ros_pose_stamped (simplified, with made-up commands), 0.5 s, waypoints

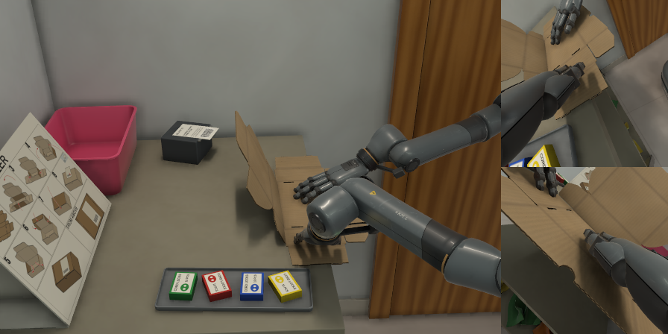R 499 -94 745, 23 13 -96, 81 53 27, 27, tips 58 103 74, 33 141 98, 6 152 102, -22 142 99. L 467 205 780, -3 12 -99, -41 90 12, 30, tips 58 -103 74, 33 -142 97, 6 -157 97, -22 -144 98. Base. Camera 315 1142 1577, 27 -82 -50, -95 -30 -3
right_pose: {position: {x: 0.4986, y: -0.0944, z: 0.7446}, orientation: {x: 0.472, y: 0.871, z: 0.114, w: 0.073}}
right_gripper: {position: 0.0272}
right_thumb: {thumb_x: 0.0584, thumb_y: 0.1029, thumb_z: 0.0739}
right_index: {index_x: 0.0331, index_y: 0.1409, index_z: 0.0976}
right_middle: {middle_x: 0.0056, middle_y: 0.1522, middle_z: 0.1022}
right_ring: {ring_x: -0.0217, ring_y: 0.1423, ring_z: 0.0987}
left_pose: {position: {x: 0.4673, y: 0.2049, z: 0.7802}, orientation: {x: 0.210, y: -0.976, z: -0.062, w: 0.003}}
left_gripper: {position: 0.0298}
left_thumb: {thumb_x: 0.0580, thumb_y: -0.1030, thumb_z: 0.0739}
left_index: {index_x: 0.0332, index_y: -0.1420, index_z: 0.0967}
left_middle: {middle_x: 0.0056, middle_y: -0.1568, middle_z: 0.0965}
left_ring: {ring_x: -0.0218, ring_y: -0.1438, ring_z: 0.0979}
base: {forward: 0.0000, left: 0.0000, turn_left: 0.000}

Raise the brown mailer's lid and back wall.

right_pose: {position: {x: 0.4891, y: -0.0984, z: 0.7271}, orientation: {x: 0.483, y: 0.872, z: 0.067, w: 0.040}}
right_gripper: {position: 0.0118}
right_thumb: {thumb_x: 0.0580, thumb_y: 0.1030, thumb_z: 0.0739}
right_index: {index_x: 0.0322, index_y: 0.1327, index_z: 0.1052}
right_middle: {middle_x: 0.0056, middle_y: 0.1261, middle_z: 0.1222}
right_ring: {ring_x: -0.0217, ring_y: 0.1403, ring_z: 0.1008}
left_pose: {position: {x: 0.4657, y: 0.2103, z: 0.7650}, orientation: {x: 0.205, y: -0.973, z: -0.100, w: 0.024}}
left_gripper: {position: 0.0138}
left_index: {index_x: 0.0331, index_y: -0.1390, index_z: 0.1004}
left_middle: {middle_x: 0.0056, middle_y: -0.1322, middle_z: 0.1195}
left_ring: {ring_x: -0.0216, ring_y: -0.1402, ring_z: 0.1003}
base: {forward: 0.0000, left: 0.0000, turn_left: 0.001}
